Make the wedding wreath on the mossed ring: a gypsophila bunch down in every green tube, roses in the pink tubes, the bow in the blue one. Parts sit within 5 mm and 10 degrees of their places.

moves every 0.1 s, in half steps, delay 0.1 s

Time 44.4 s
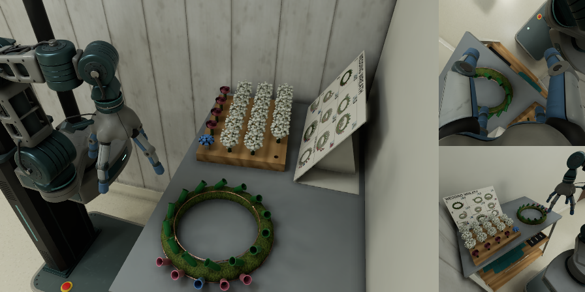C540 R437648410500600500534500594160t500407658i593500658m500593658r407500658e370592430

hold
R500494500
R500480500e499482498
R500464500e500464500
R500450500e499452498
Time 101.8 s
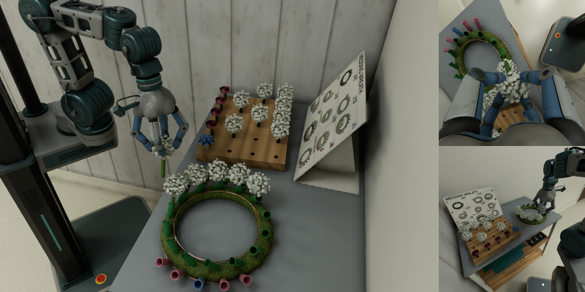C540 R458651428510598481500519598045t500471656i533500657m500535658r469500656e389578473

R482562440490474491500i479504491m502474488r520504492
R493558458492478490500t500511495i479504491m502474488r520504492
R502548470492482490500i479504491m502474488r520504492
R508536480495488491500i479504491m502474488r520504492
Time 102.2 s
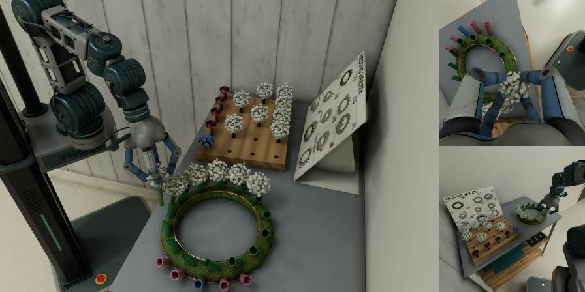C540 R454663414518596478482526595045t500471656i533500657m500535657r469500656e387577469

R507524489496494495500i479504491m502474488r519504492
R504512494t500511496i479504491m502474488r519504492
Ri479504491m502473488r519504492
Ri478504491m502473488r519504492
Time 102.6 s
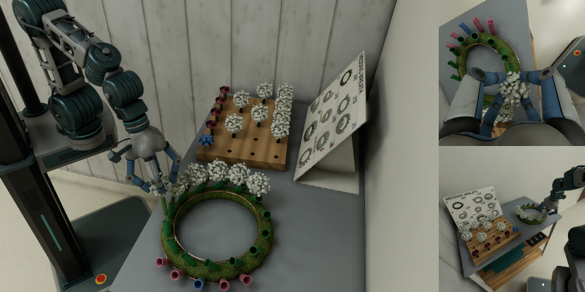C540 R456669411523594476478529593045t500471656i533500657m500535657r469500656e389577467

Ri478504491m502473488r519505492
Ri478505491m502473488r519505492
R502502499i478505491m502473488r519505492
R504504494501502502500i478505491m502473488r519505492
R506508487i478505491m502473488r519505493
R505512485i478505491m502473488r519505493
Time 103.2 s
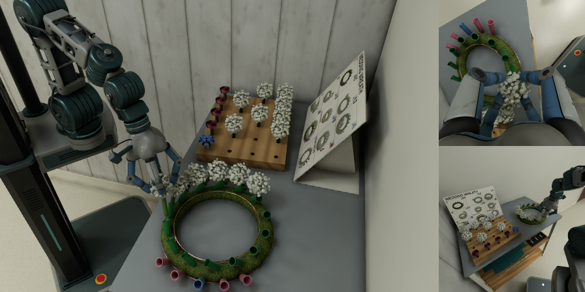C540 R456670410522594476479529593045t500471656i533500657m500535657r469500656e390577466

R503514486i478505491m502473488r519505493
R502514487t500510496i478505491m502473488r519505493
R503516484i480505492m503473488r519505492
R506520481i480505492m503473488r519505492
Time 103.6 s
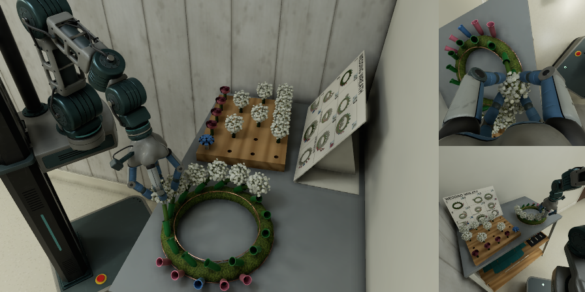C540 R457672408522595476479529593045t500471656i533500657m500535658r469500657e393577463

R506522481i480505492m503473488r519505492
R505518485i480505492m503473488r519505492
R503512490i480505492m503473488r518505492
Ri480506492m503473488r518506493
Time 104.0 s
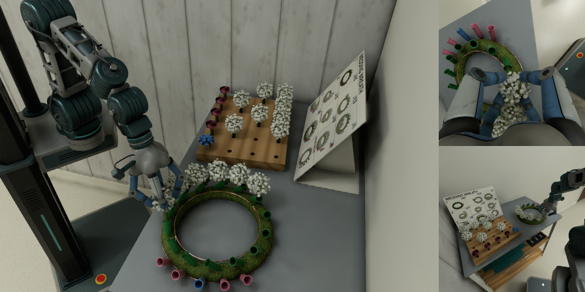C540 R458676404522595476479529593045t500471656i533500656m500535658r469500657e396577460

Ri480506492m503473488r518506493
Ri480506492m503473488r518506493
Ri480506492m503473488r518506493
Rt500509497i482503493m503475489r516503494
Rt500504498i492502497m501489496r507502497
R500500500t500499500i501500500m500501500r499500500
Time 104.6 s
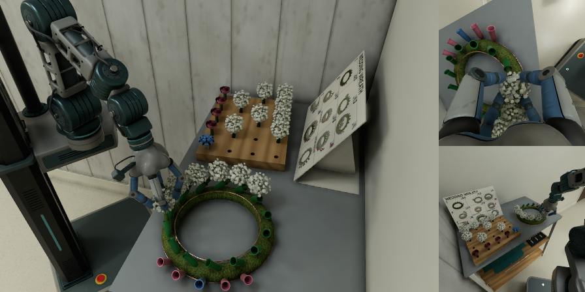C540 R458676403522594476479529593045t500470656i533500656m500535658r469500657e397577459

R500498500t500497500i502500500m500503500r497500500
R498496501t500496500i504500500m500504500r496500500
R499492503t500485500i513500500m500511499r486500500
R497486503t500486501i514500501m500511500
R495472508i508500501m500507500r490500501
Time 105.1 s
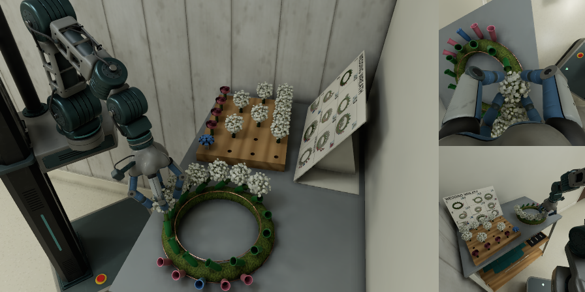C540 R458676404522594476479529593058t500464656i539500657m500541658r463500657e396577460

R490456512m500502500
R507442525508502497500
R532438540516504492500t500499500
R557446552524504489500
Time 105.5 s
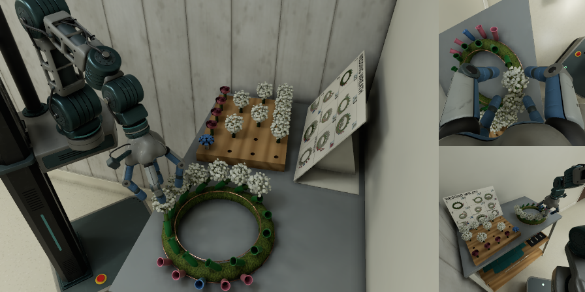C540 R457667407523595477479527594075t500454657i547500658m500548658r453500658e391577464

R573456561529506487500
R585468565531506486500
R590476565531506486500
R591484567532504488500
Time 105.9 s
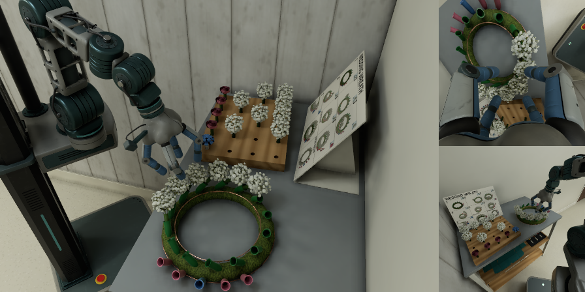C540 R471657419531595494485511598075t500453657i547500658m500547658r453500658e395577463

R593490568532504488500
R593496568530504489500
R593500568530504489500
R593504568530504489500
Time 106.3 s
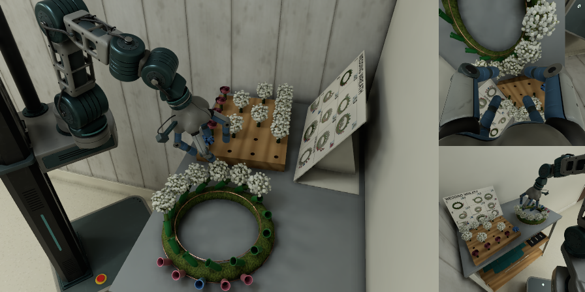C540 R490655433538592513489491599075t500453657i547500658m500547658r453500658e406578459

R593508568531506491500
R593514568531504491500
R593518568533504490500
R592524566533504492500
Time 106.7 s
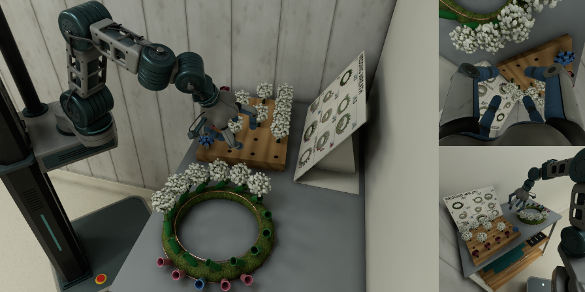C540 R507655446543586528491474596075t500453657i547500658m500547658r453500658e421582454

R592530564534504494500
R585538563534504494500
R576542557534504494500
R561542546531502493500
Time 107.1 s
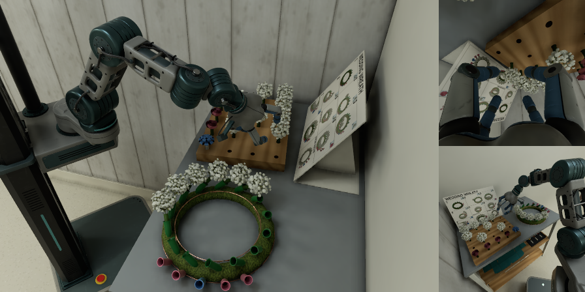C540 R526660460547576545492453588075t500453657i547500658m500547658r453500658e437591450

R544540533526502495500
R527534522518502498500
R516528513512502498500
R508518505
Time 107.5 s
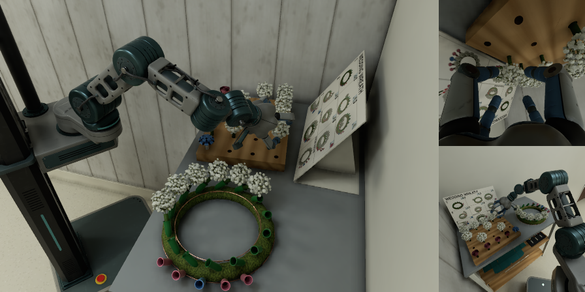C540 R537668470549564559491437577075t500453657i547500658m500547658r453500658e448601447

hold
R501502502502500499500
hold
R500500500
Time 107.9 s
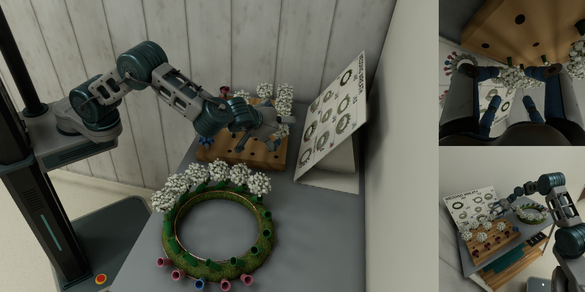C540 R539671471550561561491434574075t500453657i547500658m500547658r453500658e450603446

R501502504t500505500i495500500m500495500r506500500
R509510512
R515520522497500499500i495500500m500495500r506500500
R519524527t500505500i495500500m500495500r506500500
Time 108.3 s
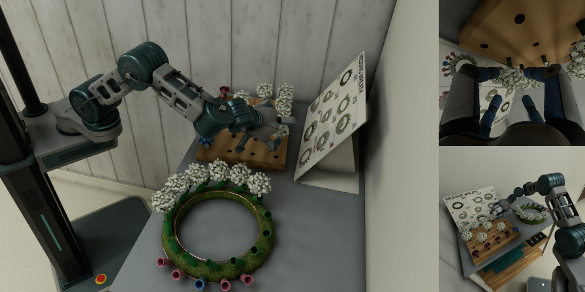C540 R540672472550561561491433574069t500457657i544500658m500544658r457500658e450604447

R518522525i495500500m500495500r506500500
R514516516500500500500t500504500i495500500m500495500r506500500
R508510510t500504500i495500500m500495500r506500500
Rt500504500i495500500m500495500r506500500
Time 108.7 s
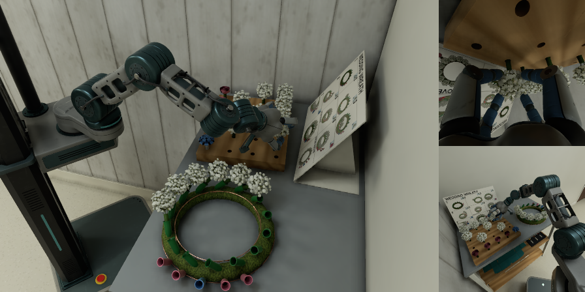C540 R543677477550562561491434575058t500462657i538500658m500539658r464500658e454606449

R501500502t500504500i495500500m500495500r506500500
Rt500501500i498500499m500498499r503500499
Rt500506498i489500496m500489496r511500496
Rt500512495i480500492m500480492r520500491
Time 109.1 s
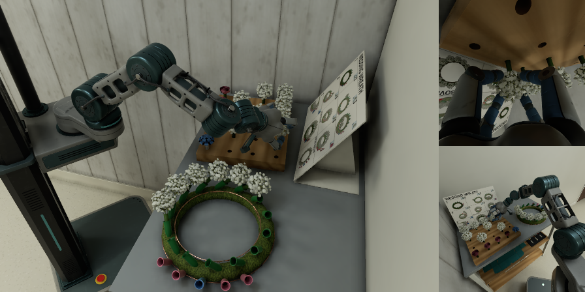C540 R544677477550561561491434575053t500464658i535500658m500536658r467500658e454606450

R500498500t500515494i476500490m500476490r524500489
R500488500m500477491
R500476500t500513495r522500490
R498460501r521500491
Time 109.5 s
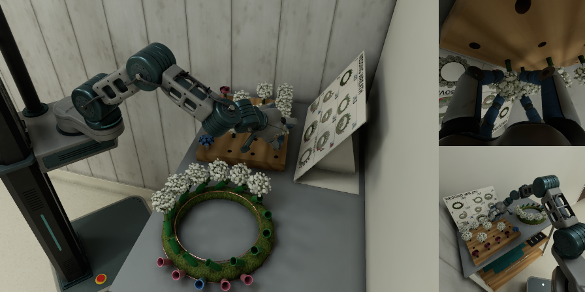C540 R544676477550562561491434575049t500466656i534500657m500534657r469500657e454606450

R492448496497500499500
R467444486493498492500
R444450476486496484500e430440496
R430460466479494478500e414438497
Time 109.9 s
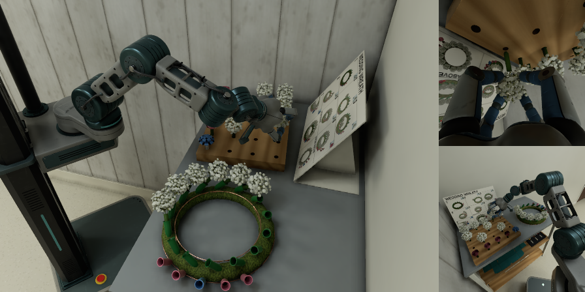C540 R541667476552562559489436576049t500466656i534500657m500534657r470500657e449600451

R425468459474494475500e411442501
R425474457472494476500
R425476451472492476500
R422478445470492477500
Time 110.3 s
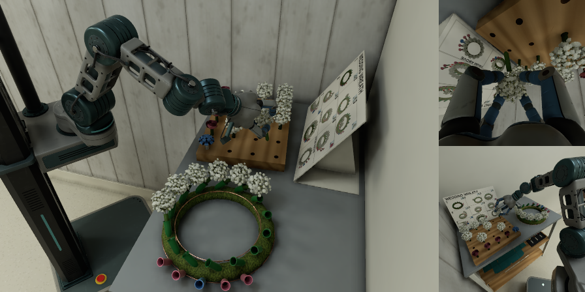C540 R526659468561561550476453585049t500466656i534500657m500534657r470500657e430587451

R419480442470494477500
R416482439471494479500
R415482437472492481500
R416484433472494481500
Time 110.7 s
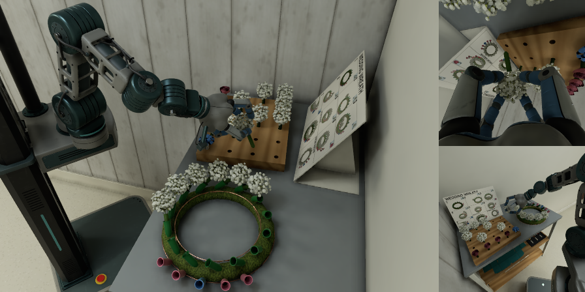C540 R510655455569560540466478591049t500466656i534500657m500534657r470500657e412581451

R415486431470494483500
R416488428472494487500
R418492428472494489500
R419494425475494490500
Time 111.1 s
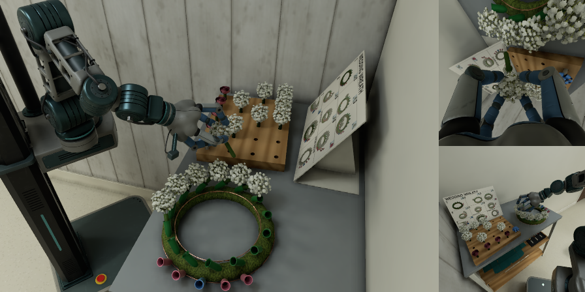C540 R492652441575558531461502592049t500466656i534500657m500534657r470500657e396578451

R419496425476494492500
R421500424475494496500
R423504424477492502500
R424508421479492508500
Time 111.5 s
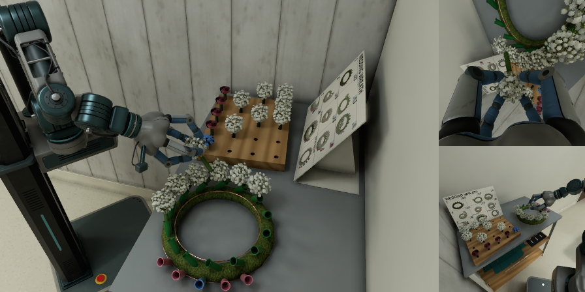C540 R477651426578558524458520589049t500466656i534500657m500534657r470500657e385578448

R428516420483492511500
R433524420485490518500
R440530424488488526500
R454536434492486531500
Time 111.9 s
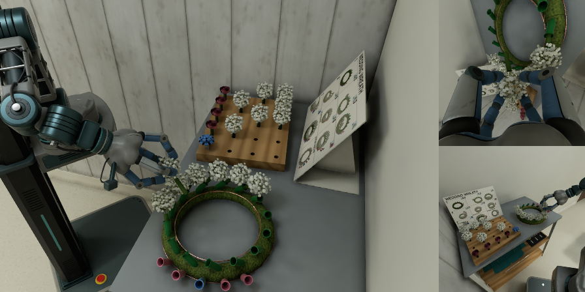C540 R460654408572567519450530582049t500466656i534500657m500534657r470500657e380579442

R473538448497486533500
R489536464502486533500
R497534475503488531500
R503530484505492526500m501478491
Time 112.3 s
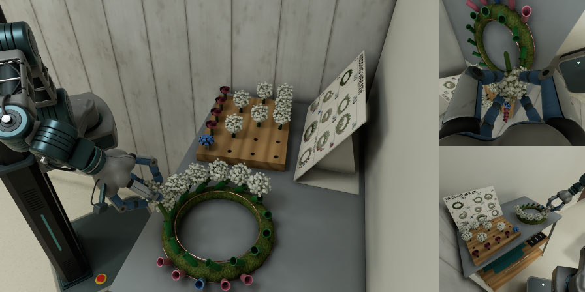C540 R452661397556580523438521576049t500466656i534500657m500534657r470500657e384583431

R507526489505494519500m501478491
R508520493503494514500m501478491
R507514495501496508500m501478491
Rm501478491
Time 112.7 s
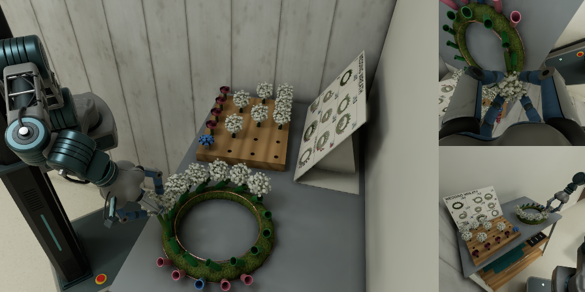C540 R452668393539587529430507571049t500466656i534500657m500534657r470500657e391588425

Rm501478491
Rm502478491
Rm502478491
Rm502478491
R502502499501502502500m502478491
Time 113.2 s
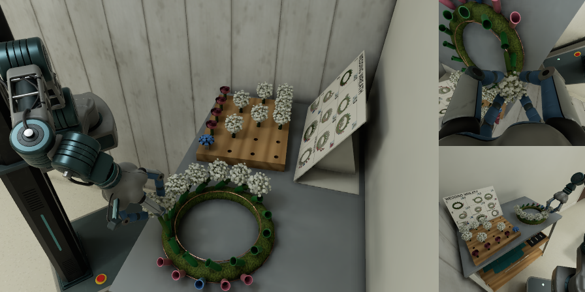C540 R453669393537588529430506571049t500466656i534500657m500534657r470500657e392588424

R504504499499504504500m502478491
R507508495m502478491
R509510495499502503500m502478491
R509512490m502478491
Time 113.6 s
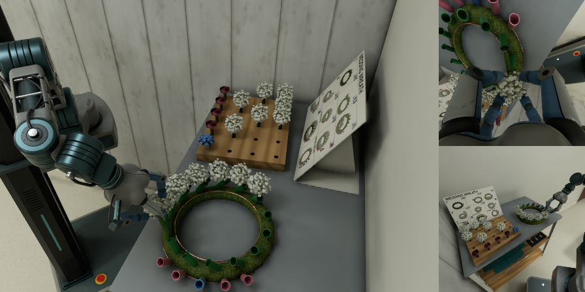C540 R453670393536589529431505572049t500466656i534500657m500534657r470500657e393589424

R511514490m502478491
R510516486m502478491
R511520483i477500490m502478491
R513520483m502478491
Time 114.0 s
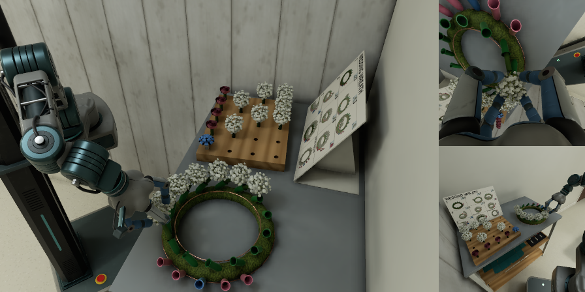C540 R455673391536589528431504573049t500466656i534500657m500534657r470500657e395591422

R512520485m502478491
R507512491m502478491
Rm502478491
Rm502478491
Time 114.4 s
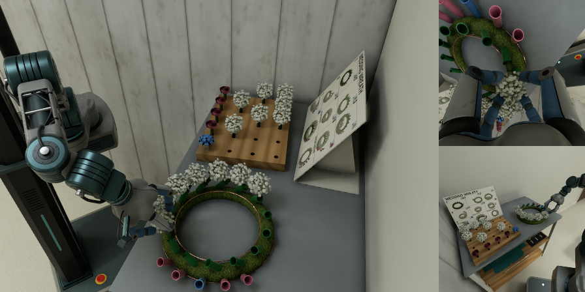C540 R458677387536589528431505573049t500466656i533500657m500534657r470500657e397594419

Rm502478491
Rm502478491
Rt500508497i485500494m501485495r514500495
Rt500502500i496500499m500496499r503500499
R499498498t500499500i502500500m500502500r498500500
R497496499t500497500i503500500m500504500r497500500
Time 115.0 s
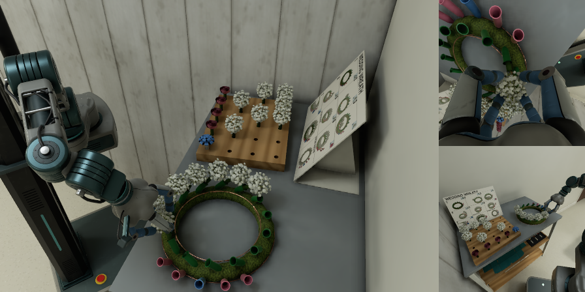C540 R458677387536589528431505573051t500465657i534500657m500535657r468500657e397594419

R497494499t500493500i507500500m500506500r491500500
R497490497t500491500i508500500m500508500r488500500
R493482494t500495501m500505500r491500500
R488468490i503500500
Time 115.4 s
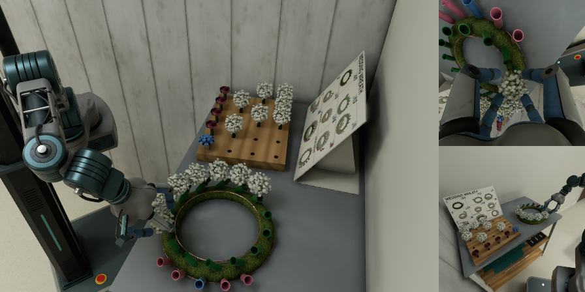C540 R457675387536589528431505573063t500459657i540500657m500541657r461500657e397594419

R490456489499502503500
R511448496495508510500
R543452508492512520500
R578466521490516525500
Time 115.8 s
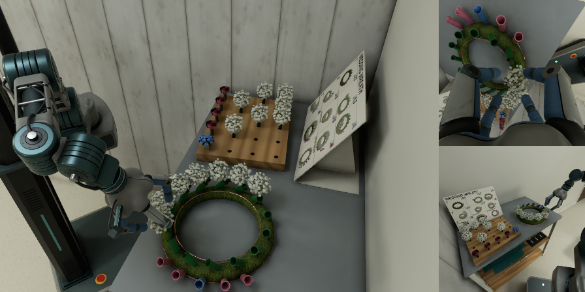C540 R457665385533591524434503575067t500457657i543500657m500543657r456500657e397593419

R599482528489518528500
R608496533487520528500e590508537
R608506533484520527500e588514538
R596516531484518525500
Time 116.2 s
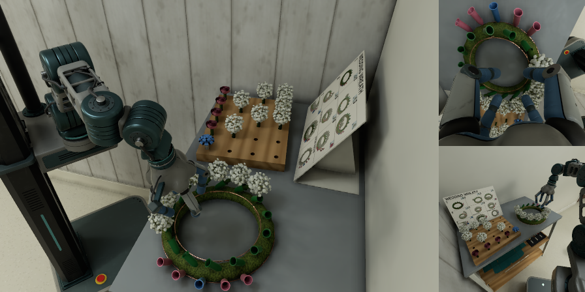C540 R477663391517598514445498583067t500457657i543500657m500543657r456500657e413593426

R582522525485516523500
R561526520487514517500
R537528514488512513500t500499500
R517526506491508510500
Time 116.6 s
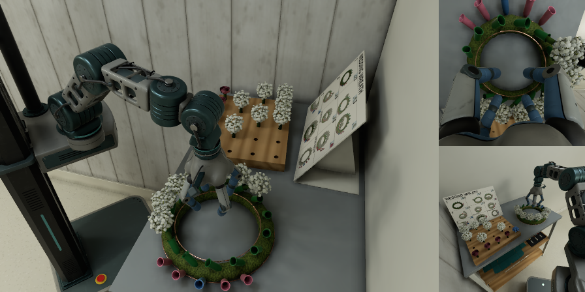C540 R490667395504600505454498589067t500457657i543500657m500543657r456500657e429598433

R507522502494504507500
hold
hold
R499500503
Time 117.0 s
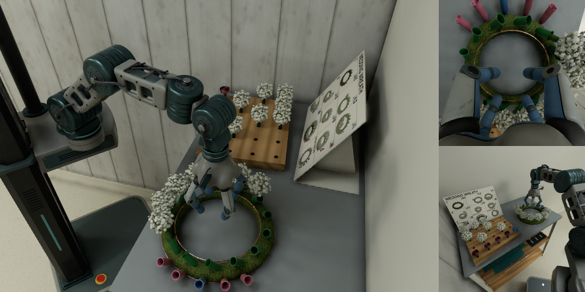C540 R493671395500600500457499590068t500456658i543500657m500543657r456500657e433600435

hold
Rt500498500i503500500m500503500r498500500
R500508500t500486500i515500500m500515500r486500500
R500518500t500474500i526500500m500526500r474500500
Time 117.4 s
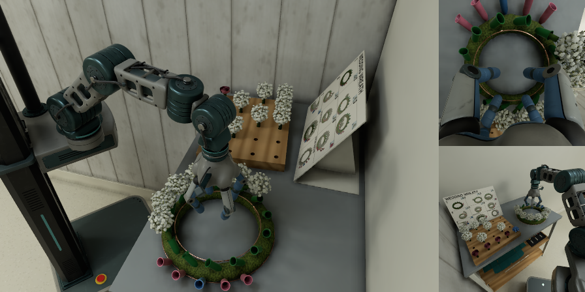C540 R493671396499600500457500590069t500456658i544500657m500544657r456500657e433600436

R500534500t500466500i535500500m500535500r465500500
R500548500t500468501i533500501m500533501r466500501
R501564502499500498500t500480500i526500500m500525500r475500500
R501576502t500488499i515500499m500515499r485500499
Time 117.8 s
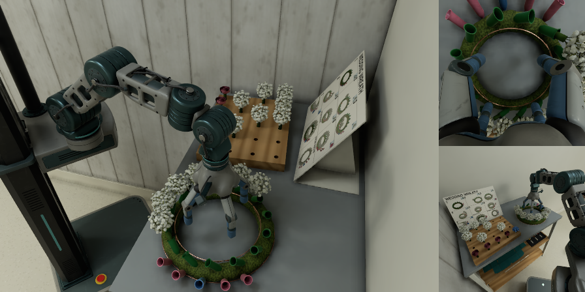C540 R493680396499600500457500590147t500416659i582500659m500582659r418500659e434601435

R500574500
R499564498
R500548500
R500534500t500499500
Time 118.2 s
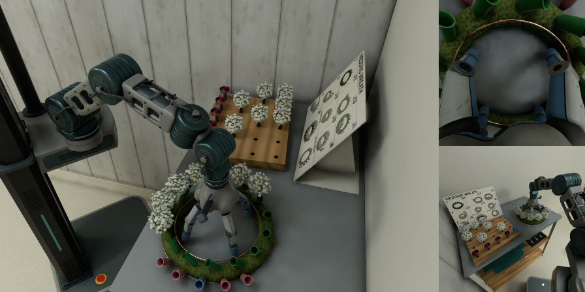C540 R493694396500600500457500590160t500408658i592500658m500592658r408500658e436605433

R500518500
R500506500
hold
hold
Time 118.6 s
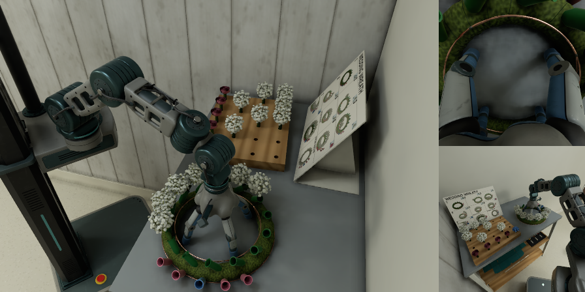C540 R493697396500600500457500590160t500407658i592500658m500592657r408500658e436606433

Rt500488494i511500495m500511495r489500495
Rt500475485i517500491m500517491r483500491
Rt500476485i517500491m500517491r483500491
Rt500480486i515500491m500517490r484500490
Rt500475482i516500490m500517490
hold
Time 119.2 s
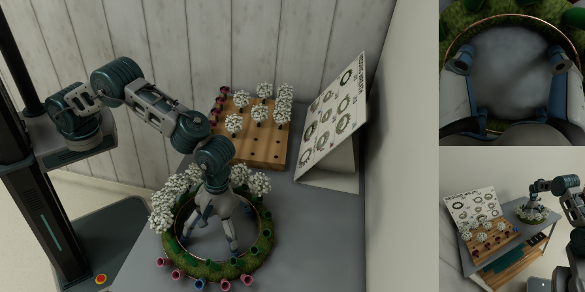C540 R493698396500600500457500590160t500399653i600500655m500597655r402500655e436607433

Rt500476484
Rm500517491
Rm500517491
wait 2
R508500499497510499500
R517500500497520499500
R530500506497530499500
